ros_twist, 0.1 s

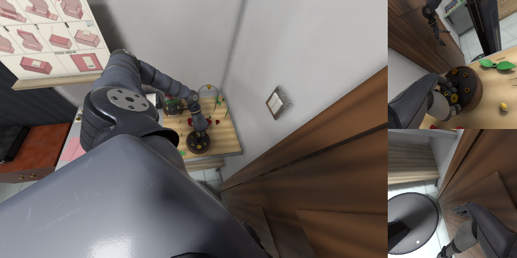R 153 -164 808, -43 0 -90, 89 15 -43, 96, tips 15 -12 123, 21 106 124, 4 106 125, -13 107 122, -28 104 102. L 339 317 856, -1 0 -100, 19 98 0, 28, tips 15 -25 124, 23 -68 125, 6 -68 125, -10 -40 66, -21 -38 59. Base. Head 51 60. Camera 93 51 1537, 31 38 -87, 77 -63 0

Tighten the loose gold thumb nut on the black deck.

right_twist: {linear: {x: 0.000, y: 0.000, z: 0.000}, angular: {x: 0.00, y: 0.00, z: 0.00}}
right_gripper: {position: 0.096}
right_thumb: {thumb_x: 0.000, thumb_y: 0.000, thumb_z: 0.000}
right_index: {index_x: 0.000, index_y: 0.000, index_z: 0.000}
right_middle: {middle_x: 0.000, middle_y: 0.000, middle_z: 0.000}
right_ring: {ring_x: 0.000, ring_y: 0.000, ring_z: 0.000}
right_little: {little_x: 0.000, little_y: 0.000, little_z: 0.000}
left_twist: {linear: {x: 0.000, y: 0.007, z: 0.006}, angular: {x: 0.03, y: 0.06, z: 1.74}}
left_gripper: {position: 0.028}
left_thumb: {thumb_x: 0.000, thumb_y: 0.000, thumb_z: 0.000}
left_index: {index_x: 0.000, index_y: 0.000, index_z: 0.000}
left_middle: {middle_x: 0.000, middle_y: 0.000, middle_z: 0.000}
left_ring: {ring_x: 0.000, ring_y: 0.000, ring_z: 0.000}
left_little: {little_x: 0.000, little_y: 0.000, little_z: 0.000}
cmd_vel: {linear: {x: 0.000, y: 0.000}, angular: {z: 0.00}}
head: {pan: 0.00, tilt: 0.00}
